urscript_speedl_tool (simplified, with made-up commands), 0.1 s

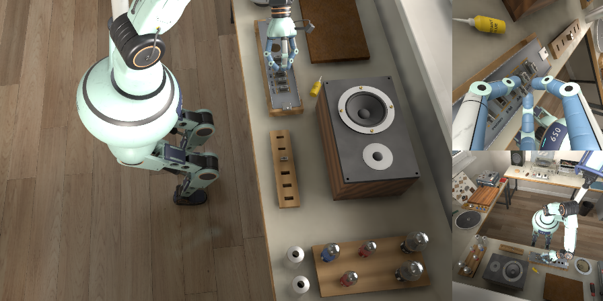R 155 1117 828, 5 71 -70, -83 -36 -42, 20, tips 0 -20 146, 14 8 145, -16 10 146. Base. Camera 1202, -2 90 43, 100 2 0

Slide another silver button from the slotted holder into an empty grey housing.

speedl(in_tool([-0.006, -0.003, 0.005, -0.04, -0.02, 0.00]), a=5)
rq_move(246)
set_thumb([0.000, 0.000, 0.000])
set_index([0.000, 0.000, 0.000])
set_middle([0.000, 0.000, 0.000])
set_base([0.000, 0.000, 0.00])
